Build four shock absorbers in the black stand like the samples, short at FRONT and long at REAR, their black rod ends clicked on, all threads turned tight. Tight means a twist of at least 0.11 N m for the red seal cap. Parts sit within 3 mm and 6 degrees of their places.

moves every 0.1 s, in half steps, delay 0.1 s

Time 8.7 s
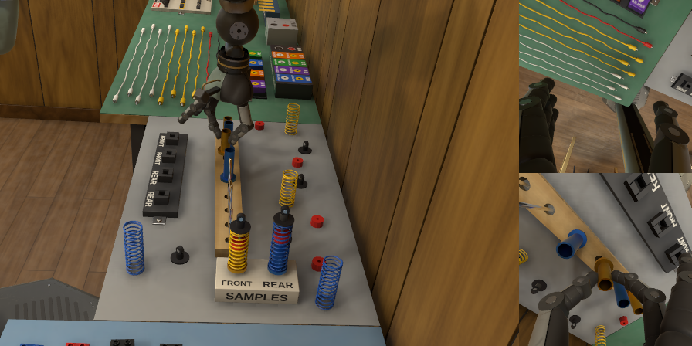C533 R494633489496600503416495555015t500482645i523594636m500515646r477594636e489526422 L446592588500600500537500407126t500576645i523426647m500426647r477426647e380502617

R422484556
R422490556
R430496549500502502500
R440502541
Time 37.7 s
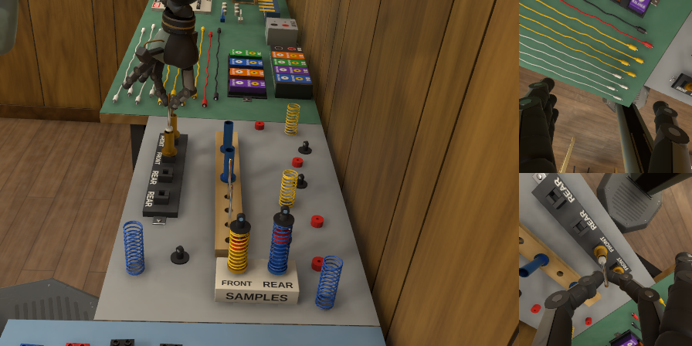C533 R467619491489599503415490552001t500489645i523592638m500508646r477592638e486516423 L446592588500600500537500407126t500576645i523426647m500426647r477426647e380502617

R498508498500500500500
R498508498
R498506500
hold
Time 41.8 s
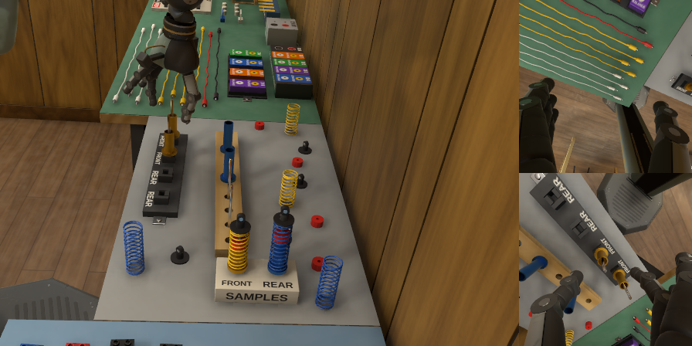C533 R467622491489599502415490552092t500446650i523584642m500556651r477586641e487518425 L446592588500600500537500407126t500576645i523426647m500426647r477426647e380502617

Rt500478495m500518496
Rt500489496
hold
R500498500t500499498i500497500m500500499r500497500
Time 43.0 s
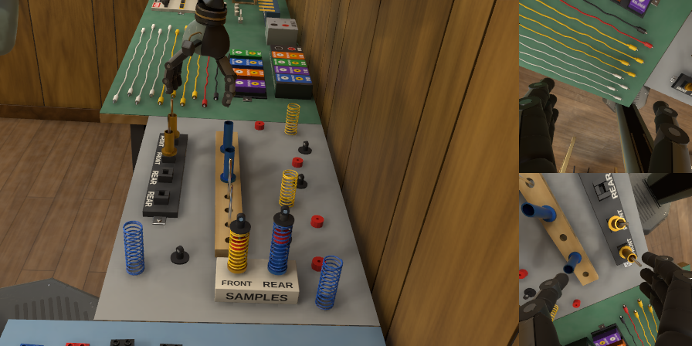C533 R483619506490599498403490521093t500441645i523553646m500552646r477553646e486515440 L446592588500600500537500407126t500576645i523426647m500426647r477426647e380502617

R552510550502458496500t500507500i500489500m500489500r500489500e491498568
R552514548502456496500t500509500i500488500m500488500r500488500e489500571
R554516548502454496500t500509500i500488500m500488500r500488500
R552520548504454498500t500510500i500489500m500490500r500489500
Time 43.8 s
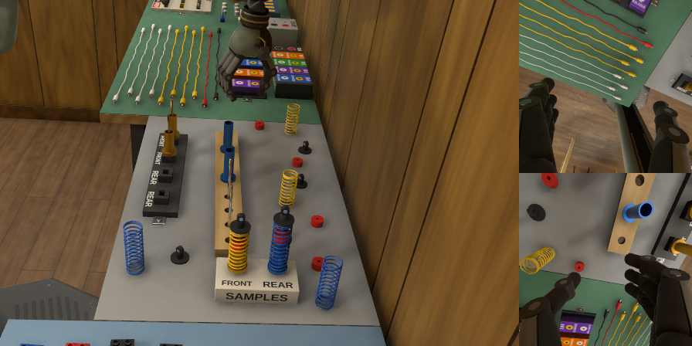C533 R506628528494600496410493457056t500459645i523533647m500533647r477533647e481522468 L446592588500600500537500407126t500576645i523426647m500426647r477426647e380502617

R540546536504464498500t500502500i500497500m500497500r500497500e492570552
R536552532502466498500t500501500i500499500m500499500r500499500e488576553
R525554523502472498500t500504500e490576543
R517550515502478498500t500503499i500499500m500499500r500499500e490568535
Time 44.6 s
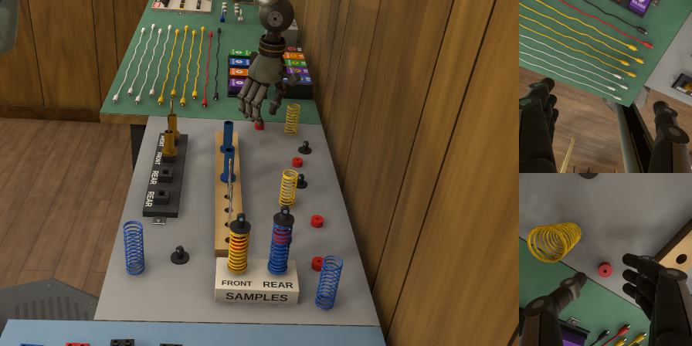C533 R516645537496600497428495430048t500465645i523531647m500531647r477531647e479544481 L446592588500600500537500407126t500576645i523426647m500426647r477426647e380502617

hold
hold
R496506496t500501500i500498500m500498500r500498500
R496516494t500505500i500495500m500495500r500495500
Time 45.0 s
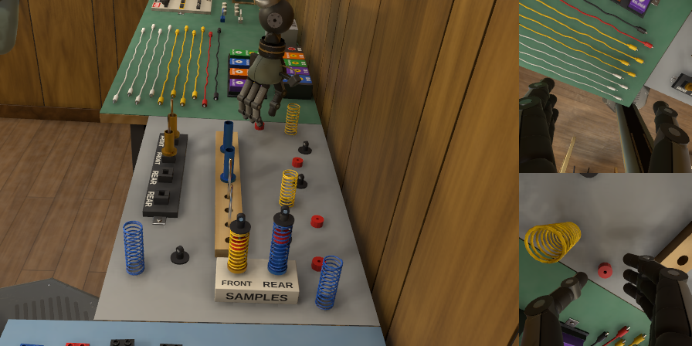C533 R516646537496600496429495430047t500467645i523532647m500532647r477532647e478545481 L446592588500600500537500407126t500576645i523426647m500426647r477426647e380502617

R496524494
R498524496t500505500i500495500m500495500r500495500
R498518498t500505500i500495500m500495500r500495500
R498510498t500505500i500495500m500495500r500495500
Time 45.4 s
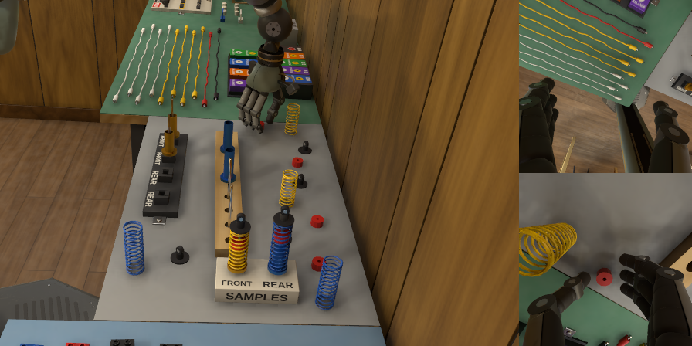C533 R516651536496600496429495430037t500471645i523526647m500526647r477526647e478548482 L446592588500600500537500407126t500576645i523426647m500426647r477426647e380502617

R498504496t500505500i500495500m500495500r500495500e496518506
R496504496t500505500i500495500m500495500r500495500e494518504
Rt500505500i500495500m500495500r500495500e494514506
Ri500495500m500495500r500495500
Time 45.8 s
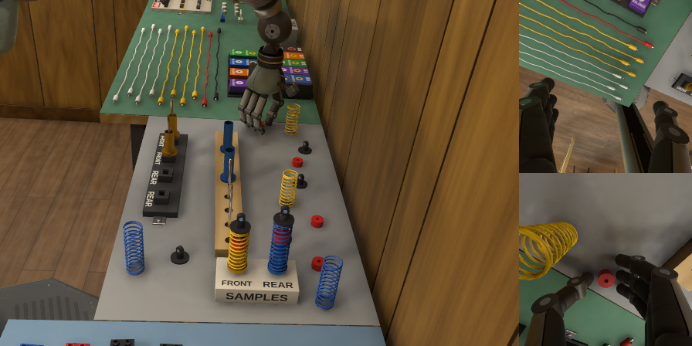C533 R516652537497600497429496430027t500476645i523520647m500520647r477520647e478550482 L446592588500600500537500407126t500576645i523426647m500426647r477426647e380502617

Rt500505500i500495500m500495500r500495500
Rt500505500i500495500m500495500r500495500
R496502492i500495500m500495500r500495500
Rt500502500i500495500m500498500r500495500
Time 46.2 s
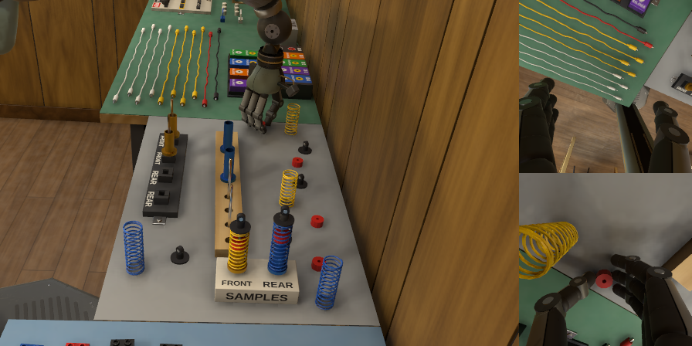C533 R516652537497600497429496430020t500478645i523515647m500516647r477515647e478550482 L446592588500600500537500407126t500576645i523426647m500426647r477426647e380502617

Rt500499500i500495500m500500499r500495500
Ri500495500r500495500
R496488494i500495500r500495500
R496472492500496500500i500495500r500494500
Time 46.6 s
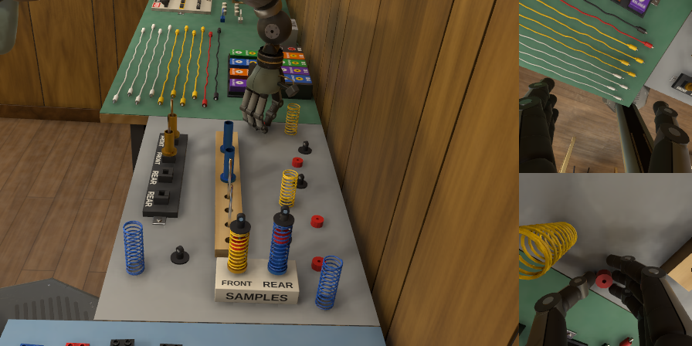C533 R515651537497600497429495430021t500478645i523509647m500516646r477509647e478549482 L446592588500600500537500407126t500576645i523426647m500426647r477426647e380502617

R492450490500486500500t500501500i500499500r500499500
R481434485500476500500t500506499i500498499m500498500r500498499
R465424474500462500500t500511497i500496498m500495499r500497498
R446422460500450500500t500513495i500495497m500493498r500495497
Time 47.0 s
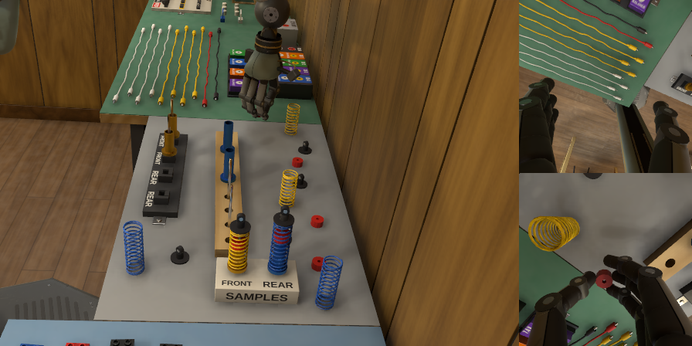C533 R513640535498600496439496421019t500479645i523507646m500516646r477507647e481542477 L446592588500600500537500407126t500576645i523426647m500426647r477426647e380502617

R432426449500438500500t500510496i500496498
R423434445500432502500t500509497i500497499m500491497r500494498
R415444440500428502500
R411450438500426502500
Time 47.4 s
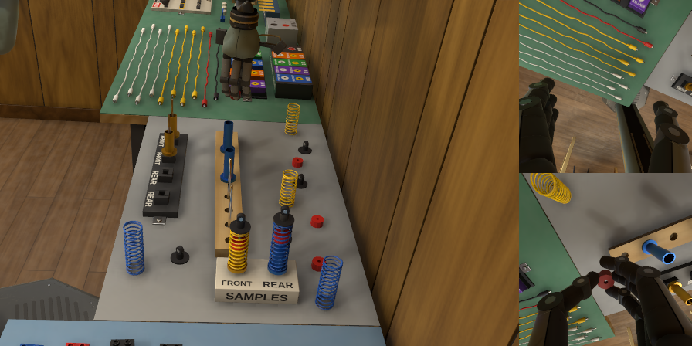C533 R496624523500600496489496401015t500483644i523502644m500516646r477506646e485521459 L446592588500600500537500407126t500576645i523426647m500426647r477426647e380502617

R413462438500430502500
R417470440500438502500
R424480447498450502500
R436486455498462500500
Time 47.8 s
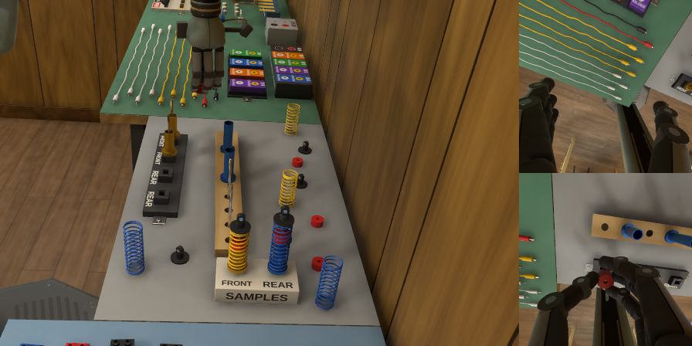C533 R478618511502600496534496406015t500483644i523501644m500515646r477505646e484512448 L446592588500600500537500407126t500576645i523426647m500426647r477426647e380502617

R446494462500472502500e493480482
R459500470500480502500e497490486
R473506477500486500500
R483510487500492500500
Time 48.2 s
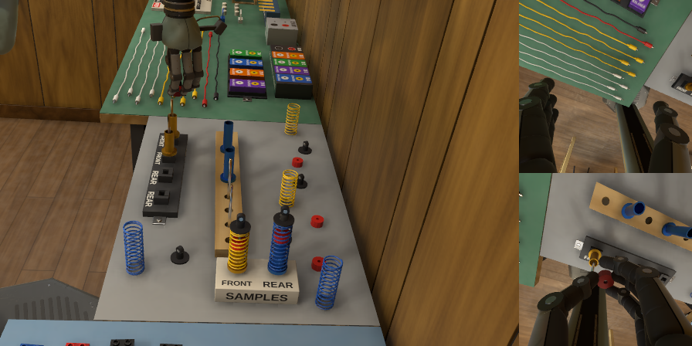C533 R470617505503600496549495413015t500483644i523501644m500515646r477505646e483509445 L446592588500600500537500407126t500576645i523426647m500426647r477426647e380502617

R492506494
R496502496
hold
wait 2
R496504504498500500500
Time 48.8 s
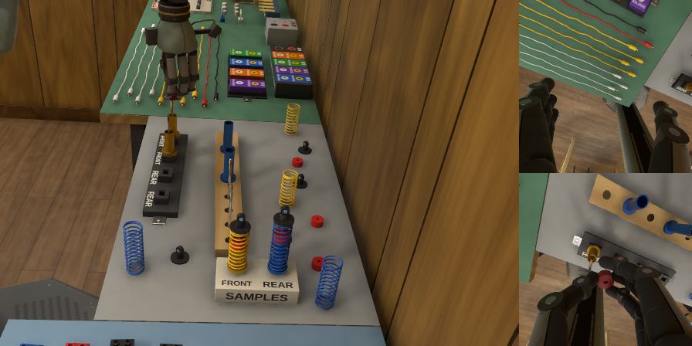C533 R468619504503600496551495414015t500483644i523501644m500515646r477505646e483510445 L446592588500600500537500407126t500576645i523426647m500426647r477426647e380502617

R495508512496500500500
R495510516496500500500
R495510518496500500500
R495510514496500500500
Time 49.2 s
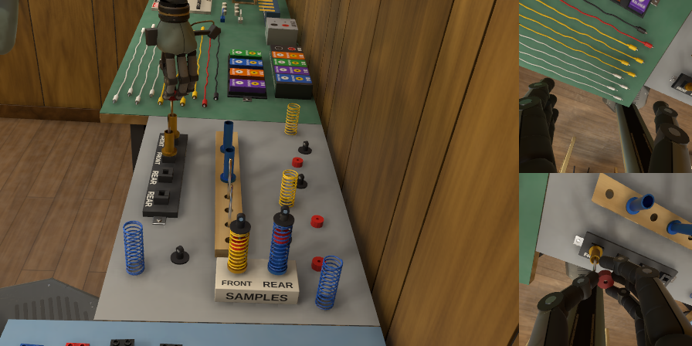C533 R468620506502600494551494414015t500483644i523501644m500515646r477505646e483511449 L446592588500600500537500407126t500576645i523426647m500426647r477426647e380502617

R495510512496500500500
R496510508
R498508504
R498508500t500508498m500490497
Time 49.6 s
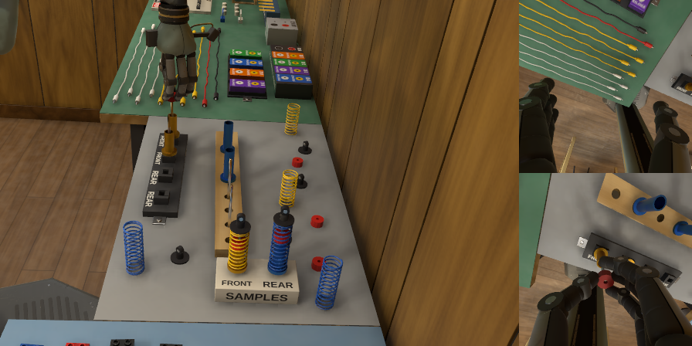C533 R467623510502600491551491414015t500483644i523501644m500515646r477505646e483513455 L446592588500600500537500407126t500576645i523426647m500426647r477426647e380502617

R498508496
R498508496
R498508498
R500504498
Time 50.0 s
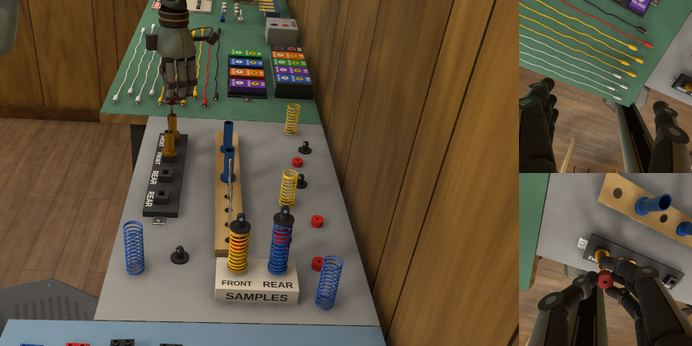C533 R467625510502600491551491414015t500482645i523501644m500515646r477505646e483514456 L446592588500600500537500407126t500576645i523426647m500426647r477426647e380502617

hold
hold
hold
R498508498
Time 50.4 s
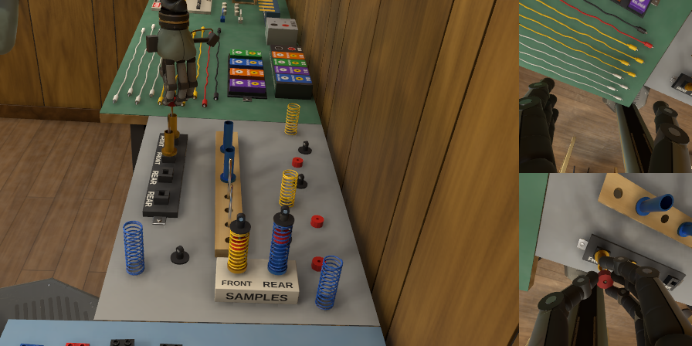C533 R467625510502600491551491414015t500482645i523501644m500515647r477505646e483515456 L446592588500600500537500407126t500576645i523426647m500426647r477426647e380502617

R498518498502500500500
R498522496
R500522496504500500500
R500522496m500491496r500496498
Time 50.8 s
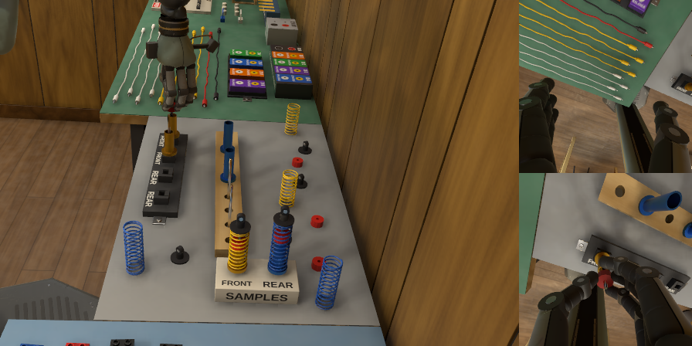C533 R467629510502600492551492414015t500482645i523501644m500515647r477505646e484517456 L446592588500600500537500407126t500576645i523426647m500426647r477426647e380502617

R498518496504500498500
R498512498
R498508498
R500508496
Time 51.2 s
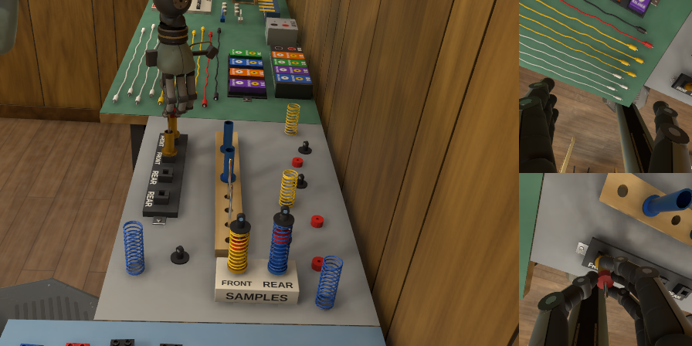C533 R467633510503600494551494414015t500482645i523501644m500515646r477505646e485520456 L446592588500600500537500407126t500576645i523426647m500426647r477426647e380502617

hold
hold
hold
R498506496500520500500
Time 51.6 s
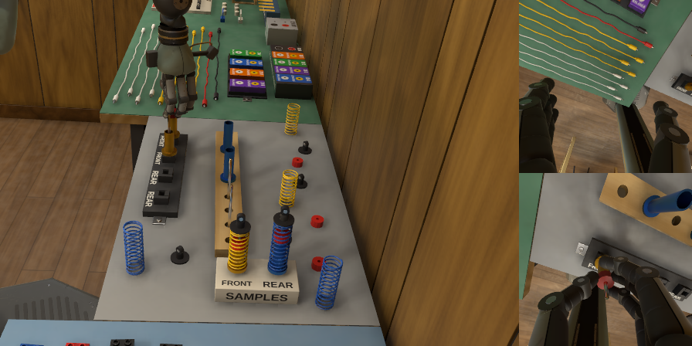C533 R467633510503600494551494414015t500482645i523501644m500515646r477506646e485520456 L446592588500600500537500407126t500576645i523426647m500426647r477426647e380502617

R500506494500544500500
R502504490500576500500e508518490
R501504488500602500500e511522481
R499502488500616502500e513526473
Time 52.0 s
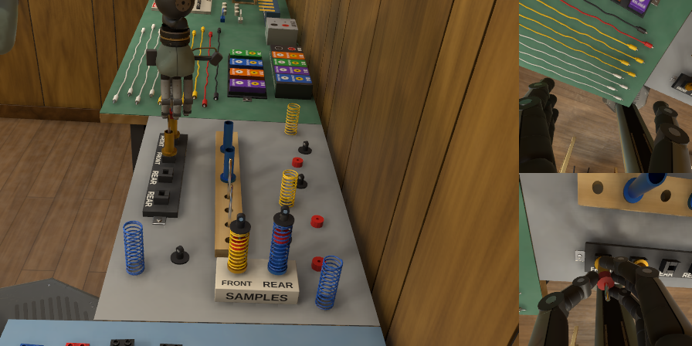C533 R467633509501600494512494401015t500482645i523501644m500515646r477507646e486522454 L446592588500600500537500407126t500576645i523426647m500426647r477426647e380502617

R497500488498620502500
R495498488498618500500
R492498490498616500500
R492498490500616500500
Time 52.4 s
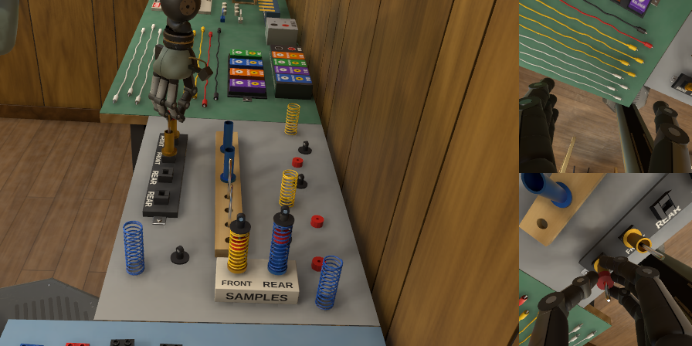C533 R466634507495600496424494436015t500482645i523501644m500514646r477506646e490529446 L446592588500600500537500407126t500576645i523426647m500426647r477426647e380502617

R492500490500618500500e507522472
R490500494498618500500
R488498497498616500500
R488500499500616500500
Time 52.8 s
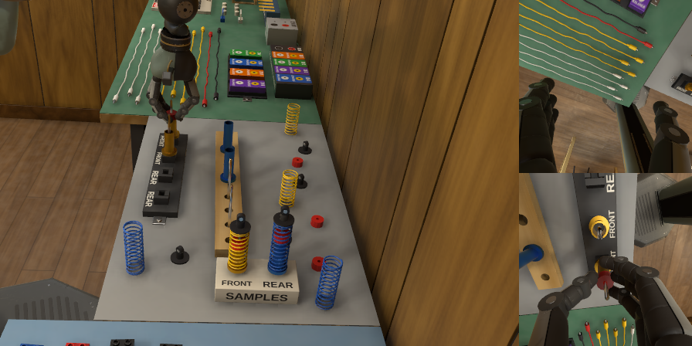C533 R465634506494600501402494517015t500482645i523501644m500514646r477506646e491534441 L446592588500600500537500407126t500576645i523426647m500426647r477426647e380502617

R490500498500618500500e503522488
R490498500498618502500e502516496
R492498504498618502500t500510496i500499500m500491497r500495499e502508502
R492500506500620500500e499494514
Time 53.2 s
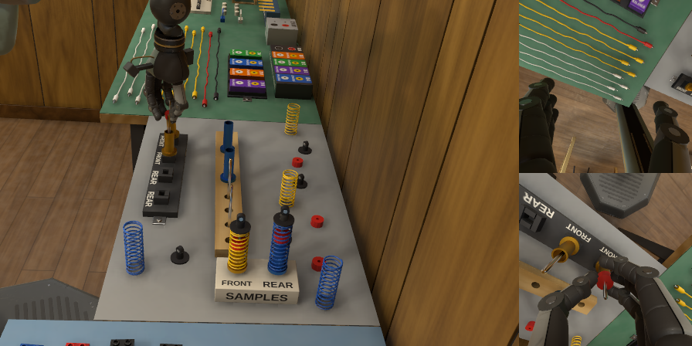C533 R463634507497600505442494581015t500481645i523501644m500514646r477505646e491538440 L446592588500600500537500407126t500576645i523426647m500426647r477426647e380502617

R494500506500616500500e497492518
R496500506498616500500e499492520
R498500506498614502500e495486526
R500500504500596500500
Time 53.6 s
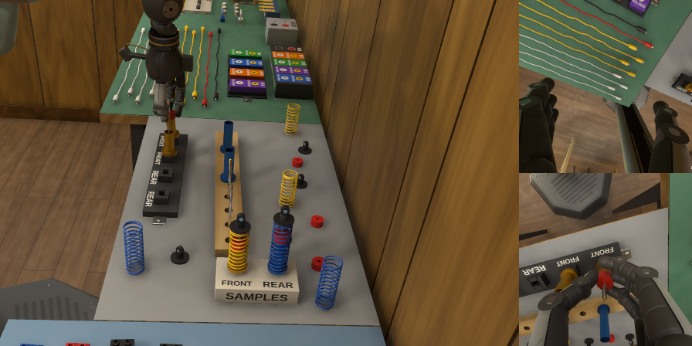C533 R463634509502600506524494597015t500482645i523500644m500514646r477505646e491536443 L446592588500600500537500407126t500576645i523426647m500426647r477426647e380502617

R500500502500572500500
R498500500500538502500
R498500498500514502500
hold
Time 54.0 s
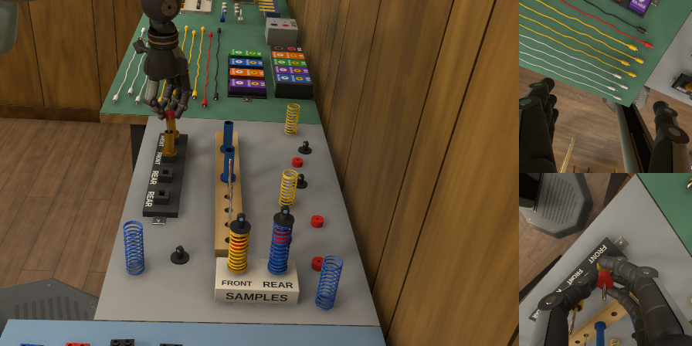C533 R463634510504600504563494577015t500482645i523500644m500514646r477505646e491536446 L446592588500600500537500407126t500576645i523426647m500426647r477426647e380502617

R498500498500500500500
Rt500508497m500493498r500497499
Rt500503499m500498500r500499500
R498502496t500499500m500501500r500501500
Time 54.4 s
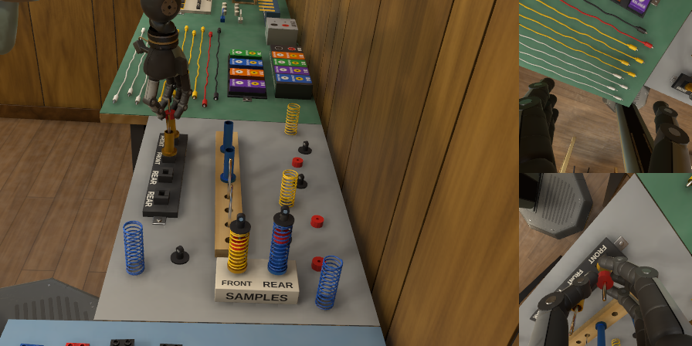C533 R463634510504600504563494577015t500481645i523500644m500514646r477505646e491536446 L446592588500600500537500407126t500576645i523426647m500426647r477426647e380502617

R498500496i500501500
Rt500499500i500502500r500501500
R498500498500492500500t500499500m500500499r500501500
R498500496500480500500t500497500i500504500m500502500r500503500e502492494
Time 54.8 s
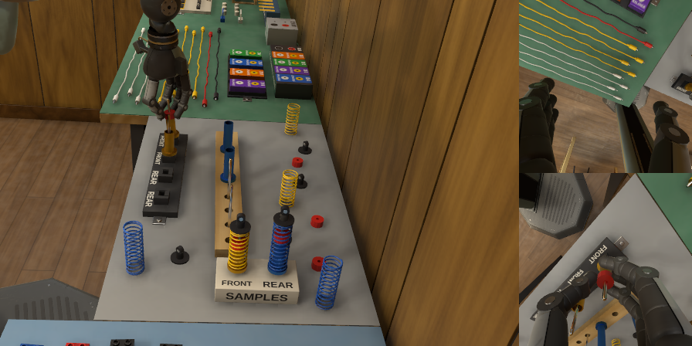C533 R463634510504600504563494577019t500480645i523501644m500516646r477507646e491536446 L446592588500600500537500407126t500576645i523426647m500426647r477426647e380502617

R498498492500442500500t500492500i500510501m500507500r500510500
R499498488500404500500t500490500i500518502m500512501r500519500
R501500484502388500500t500493499i500518502r500518499e501484474
R503498486502386500500t500498499i500514501m500504500r500510500
